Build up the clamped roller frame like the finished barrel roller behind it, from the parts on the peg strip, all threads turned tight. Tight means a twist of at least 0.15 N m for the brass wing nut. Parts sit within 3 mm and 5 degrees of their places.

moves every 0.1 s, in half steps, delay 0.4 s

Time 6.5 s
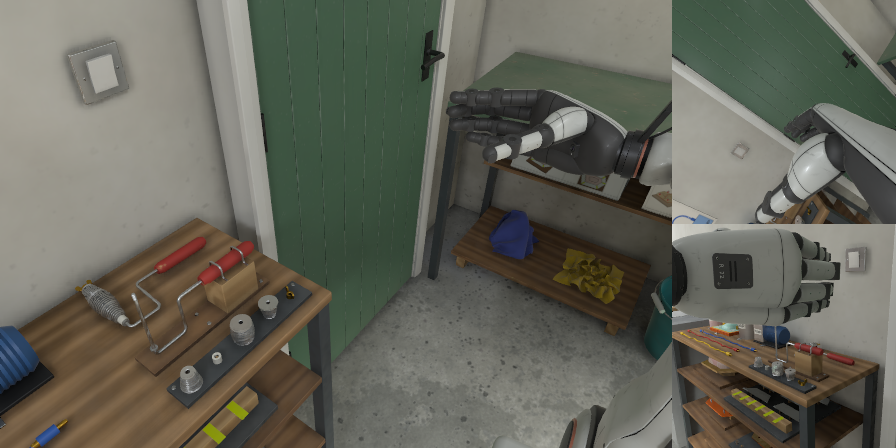C538 R549582411400504491491502600136t521485675i530648677m506649678r482650673l460647646e569545301

hold
Ri499500500m500498500
Ri497500500m500473498r500485502l500497502
Ri494500500m501437479r501441491l502469509
Ri493500499m502423446r502416458l509424494
Rm503445439r503430425l510414454
Rm502478457r502469440l506446436
Rr501494470l501486452
Rm500499491r501500495l500501478
Ri500501500m500500494r501500493l501502491
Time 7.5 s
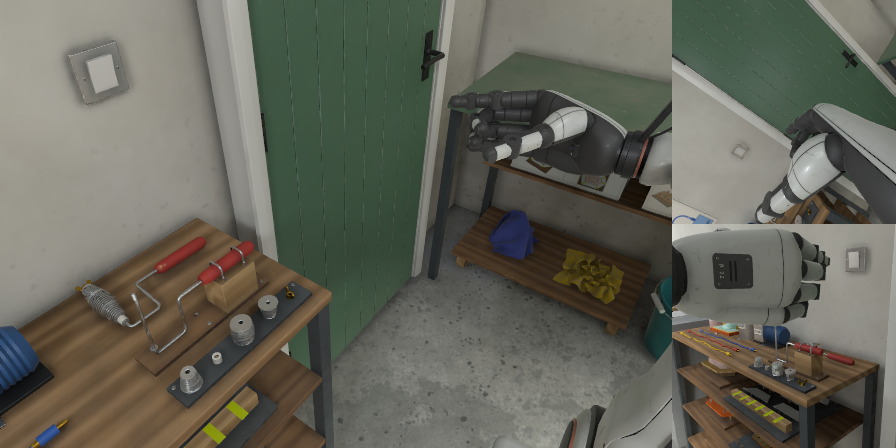C538 R549582411400504491491502600100t521484675i522644678m508567628r484562630l468569638e569545301

R495502497502498499500t500506501i500496500l501501495
R488506495505496496500t500511501i500490500
R476514491508492491500t500513501i500488500
R462522487513488488500t500513500i500489499
R451530484518484484500t499512500i499488500
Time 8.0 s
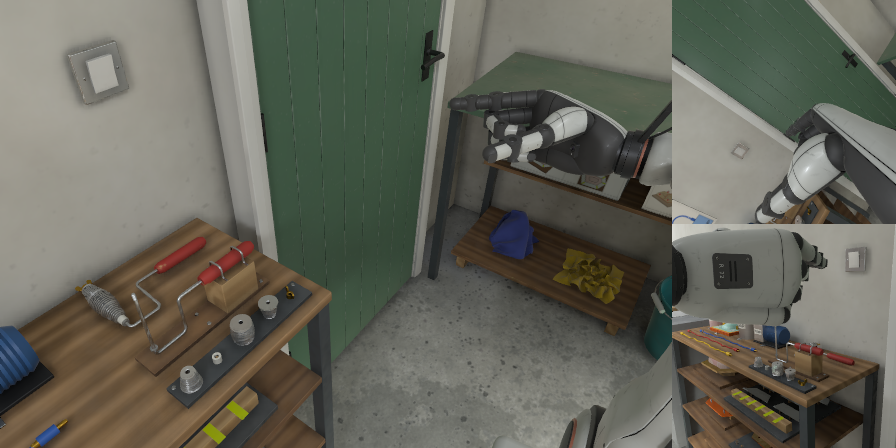C538 R549582411400504491491501600095t521486676i522642678m509562606r486557595l470556585e569545301

R442536481521480481500t499512500i499488500
R438538477523478478500t500513500i500487500
R438536475523480478500t500512500i500488494
R438536475523480478500t501510499i501488486
R436538476523478478500t501509494i502488480
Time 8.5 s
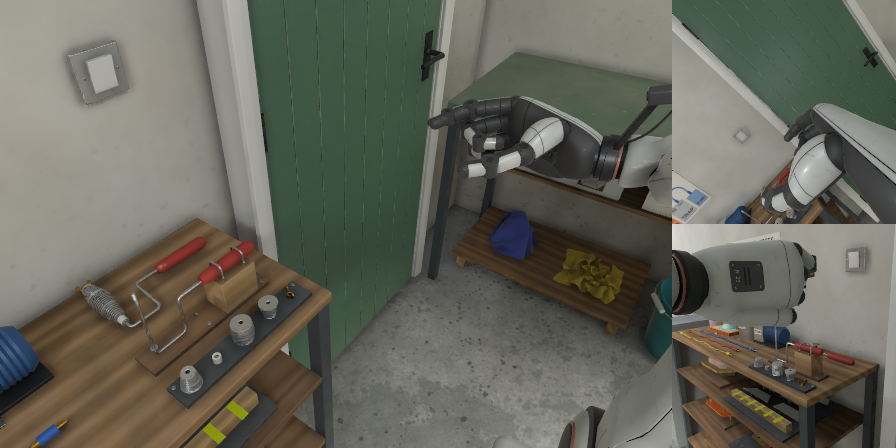C538 R538590406404518480478490597064t521507677i521622678m509562606r486557594l470556584e570545302

R436538476523480478500t501510486i502490485
R435538474523480478500t501509484i502490493
R435538474523480478500t499503491i501490499
R436538476523480478500t501506491i501495500
R435538474523480478500t501510494i500495500
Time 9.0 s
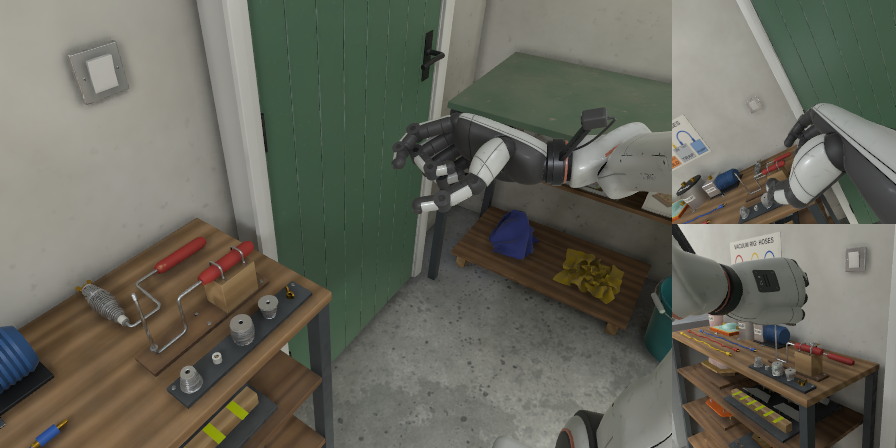C538 R521602400415542468456477587035t522525670i523600658m509562606r486557594l470556584e572545301

R437536474523480478500t502511495
R437536474524480478500t501508499
R435536474525480480500t501504500
R433538473523480480500
R435538472523480478500t500502499
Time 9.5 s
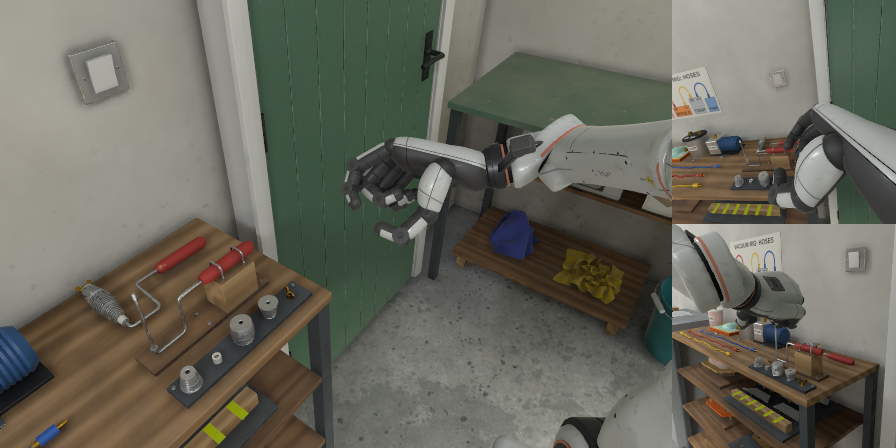C538 R505614392434565464434472570017t524538655i524591657m509562606r486557594l470556584e574545301

R435538472523482480500t500499499i501498499
R435538472525482480500t500502499i501495498m500500497r500501497l500500498
R435538472525480480500t500499500i500499499m500500499r500500499l501500500
R435536472523480480500t500501500i499501500m500500501l500500501
R434538470524480482500t500501501m500500502
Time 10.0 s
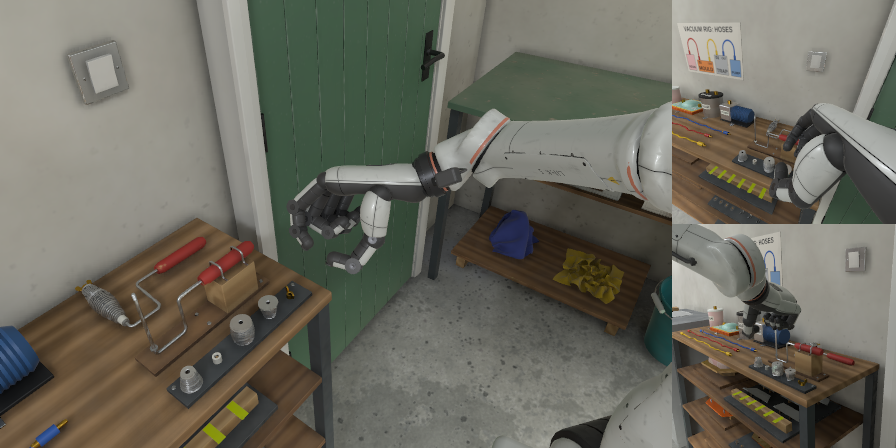C538 R488626385456584468416475549012t524543654i525590657m509562606r486557594l470556584e576545303

R434538470524480482500
R434540470523480480500
R434540470523480480500
R439536471522480483500
R444532474521484485500
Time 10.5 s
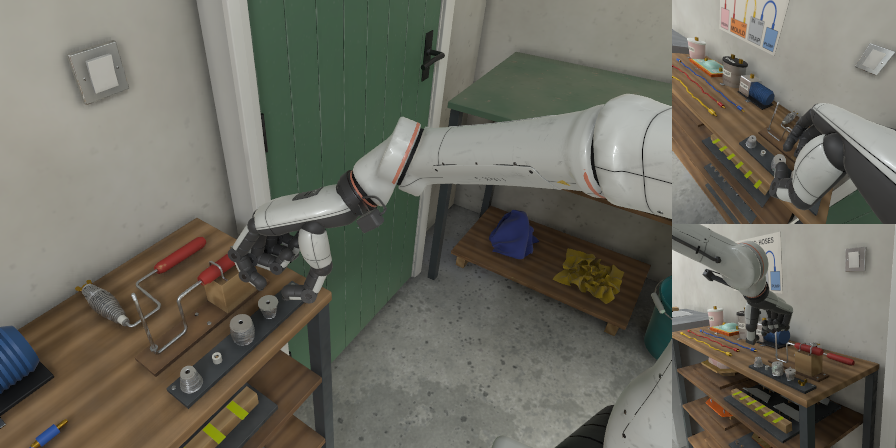C538 R469638377482597483404487524010t524544655i525590656m509562605r486557593l469556585e574544309

R458524480516488491500
R473516488511492495500
R488506495506496498500
R495502497
hold
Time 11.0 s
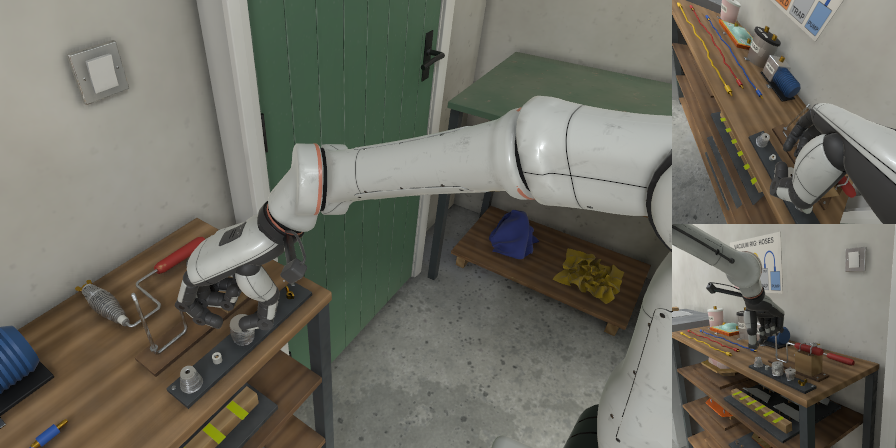C538 R456648371499600498400499507010t524544655i525590656m509562605r486557593l469556585e566545317

R502498499
hold
hold
hold
hold
